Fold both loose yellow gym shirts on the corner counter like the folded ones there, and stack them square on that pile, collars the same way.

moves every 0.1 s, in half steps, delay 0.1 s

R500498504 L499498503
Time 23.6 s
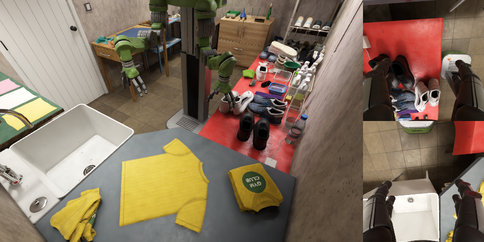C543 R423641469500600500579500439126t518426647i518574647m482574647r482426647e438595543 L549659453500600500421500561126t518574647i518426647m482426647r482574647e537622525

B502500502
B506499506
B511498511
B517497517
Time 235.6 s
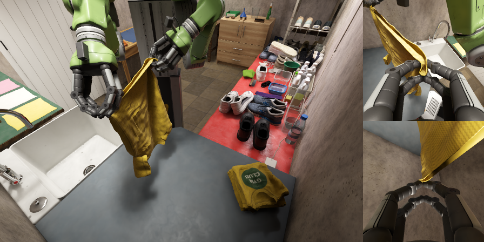C543 R452562325511572431599493508000t518491646i518507645m482506644r482495644e426565426 L473568394424558470451479585000t518508644i518492643m482495643r482505642e508592459

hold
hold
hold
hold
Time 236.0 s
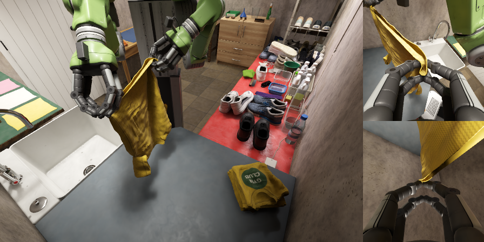C543 R452562325511572431599493508000t518491646i518507645m482506644r482495644e426565426 L473568394424558470451479585000t518508644i518492643m482495643r482505642e508592459

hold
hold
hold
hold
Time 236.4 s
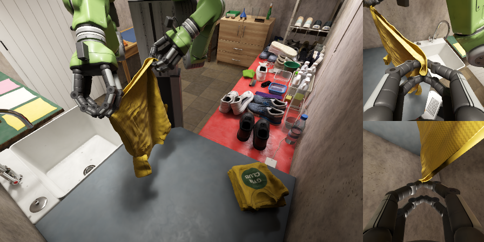C543 R452562325511572431599493508000t518491646i518507645m482506644r482495644e426565426 L473568394424558470451479585000t518508644i518492643m482495643r482505642e508592459

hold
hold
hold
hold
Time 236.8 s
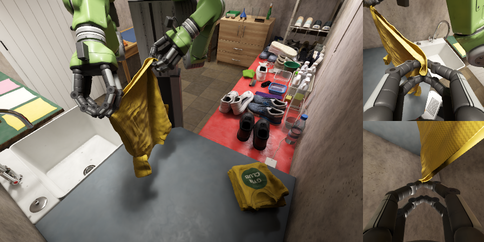C543 R452562325511572431599493508000t518491646i518507645m482506644r482495644e426565426 L473568394424558470451479585000t518508644i518492643m482495643r482505642e508592459

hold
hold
B500500503
B501499513
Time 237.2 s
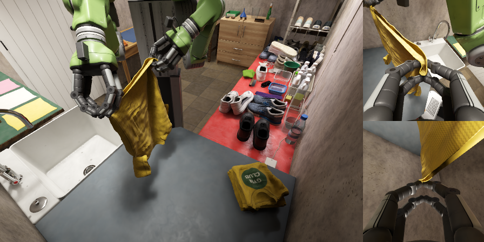C543 R452562325511572431599493508000t518491646i518507645m482506644r482495644e426565426 L473568394424558470451479585000t518508644i518492643m482495643r482505642e508592459

B503497528
B504496544
B505495556
B506494564
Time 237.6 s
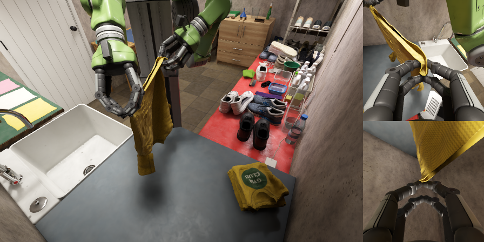C543 R469562325518572432598493518000t518491646i518507645m482506644r482495644e432565423 L483568395427558463443479579000t518508644i518492643m482495643r482505642e512592463

B507494570
B507494571
B507494567
B506495560
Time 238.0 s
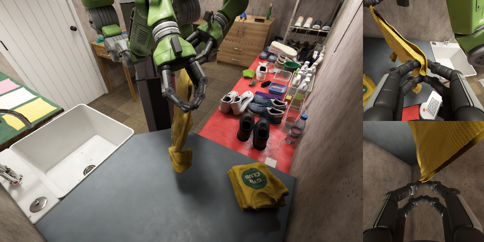C543 R511562331533572438591493540000t518491646i518507645m482506644r482495644e453565418 L508568402438558447426479564000t518508644i518492644m482495643r482505642e520592476

B505496550
B503497537
B502498522
hold
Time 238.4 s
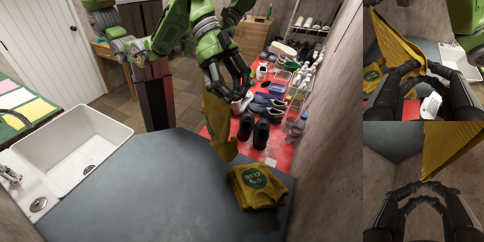C543 R531562338539572442586493550000t518491646i518507645m482506644r482495644e463565417 L520568409444557440419479555000t518508644i518492644m482495643r482505642e523592483

hold
hold
hold
hold
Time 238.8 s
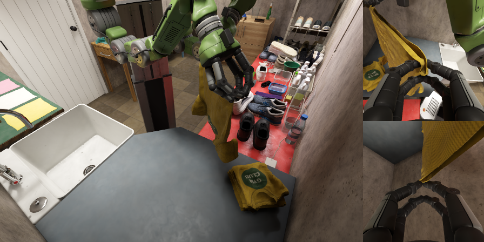C543 R530561338540572442586493550000t518491646i518507645m482506644r482495644e463565417 L519568408444558440419479555000t518508644i518492644m482495643r482505642e523592483

hold
hold
hold
hold
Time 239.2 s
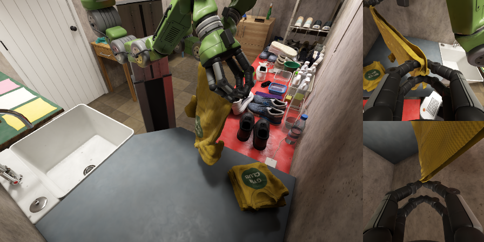C543 R530562338540572442586493550000t518491646i518507645m482506644r482495644e463565417 L520568408444558440419479555000t518508644i518492644m482495643r482505642e523592483

hold
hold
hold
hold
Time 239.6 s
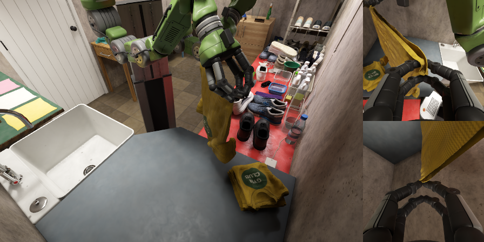C543 R530562338540572443586493550000t518491646i518507645m482506644r482495644e463565417 L519568408444558440419479555000t518508644i518492644m482495643r482505642e523592483

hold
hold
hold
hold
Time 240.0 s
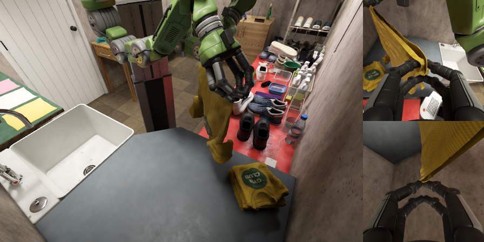C543 R530562338540572443586493550000t518491646i518507645m482506644r482495644e463565417 L520568408444558440419479555000t518508644i518492644m482495643r482505642e523592483

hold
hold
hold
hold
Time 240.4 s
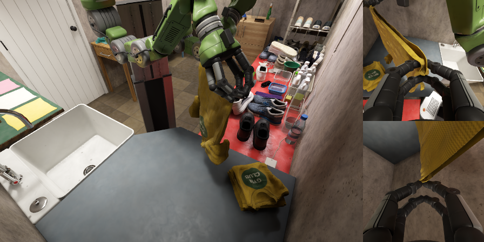C543 R530562338540572443586493550000t518491646i518507645m482506644r482495644e463565417 L519568408444558440419479555000t518508644i518492644m482495643r482505642e523592483

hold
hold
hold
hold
